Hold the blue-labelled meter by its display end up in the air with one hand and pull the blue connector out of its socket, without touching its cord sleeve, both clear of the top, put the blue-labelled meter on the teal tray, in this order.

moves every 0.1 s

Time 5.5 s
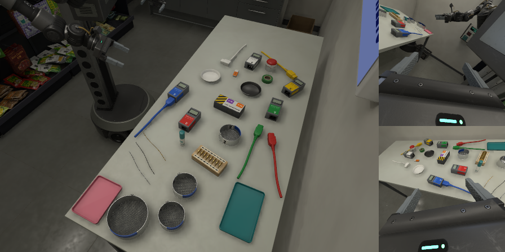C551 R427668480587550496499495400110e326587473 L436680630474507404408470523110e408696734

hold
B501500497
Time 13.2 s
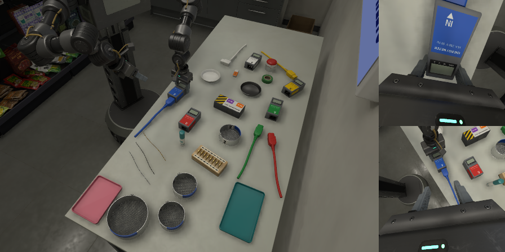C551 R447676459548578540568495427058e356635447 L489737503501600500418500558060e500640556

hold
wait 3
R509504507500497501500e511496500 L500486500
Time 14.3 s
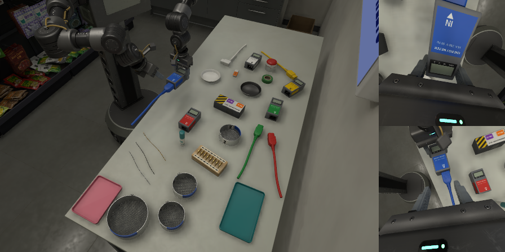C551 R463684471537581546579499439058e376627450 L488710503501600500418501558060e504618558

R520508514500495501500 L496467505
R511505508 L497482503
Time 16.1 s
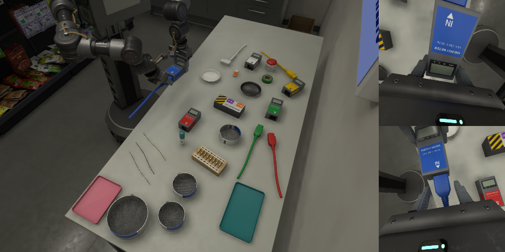C551 R471699478534581548582500443058e386635454 L487701505500600500418500558060e505612560

hold
R500499500499500500460
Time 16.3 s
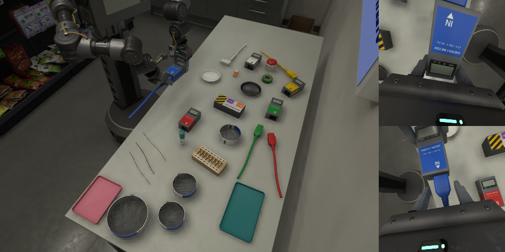C551 R471699478534581548582500443058e386635454 L487701505500600500418500558060e504612560

R500499500499500500460
R500500501500500500460
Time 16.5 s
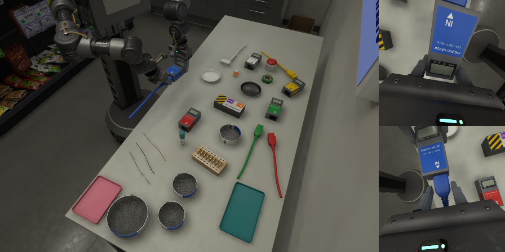C551 R471699478534581548582499443037e386635454 L487701505500600500418500558060e504612560

R500500501500500500460
R500500501500500500490 L500498500
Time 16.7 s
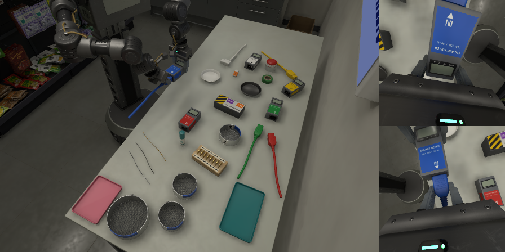C551 R471699478534581548582499443033e386635454 L487701505500600500419500558060e505612560

R499500501500500500490
R499500501500500500490
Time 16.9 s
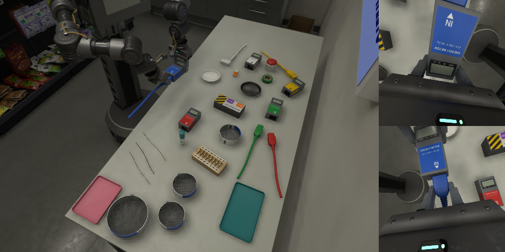C551 R471699478534581548582499443033e386635454 L487701505500600500419500558060e504611560

hold
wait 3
R497500498 L502499502
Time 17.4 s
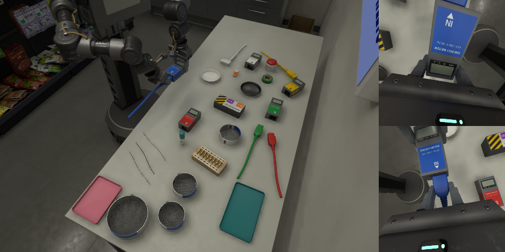C551 R471699478534581548582499442033e386635454 L487701505500600500419500558060e504611560

R495500494 L503499504
R493500491 L506499507
